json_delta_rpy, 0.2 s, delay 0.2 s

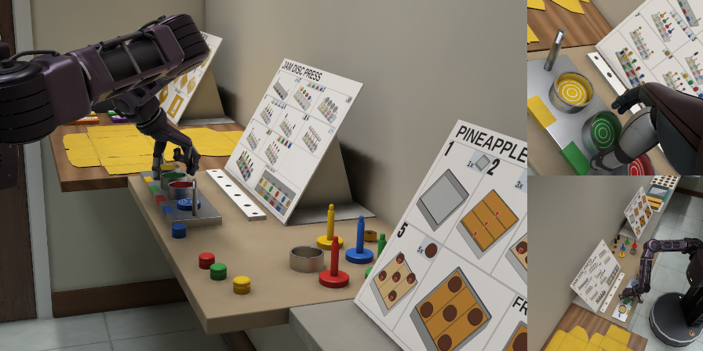R 549 65 50, 0 -1 -100, 96 -26 0, 67, tips 12 -1 105, 20 78 106, 6 78 106, -9 36 49, -19 35 44. Base. Camera -443 -1050 463, 73 63 -27, 66 -75 1

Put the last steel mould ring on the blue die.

{"arm": {"position": {"x": -21.0, "y": -32.3, "z": 7.1}, "rotation": {"roll": 0.0, "pitch": 0.1, "yaw": -0.5}, "grip": 0.84, "ring": {"ring_x": 0.1, "ring_y": -1.3, "ring_z": 3.0}}}
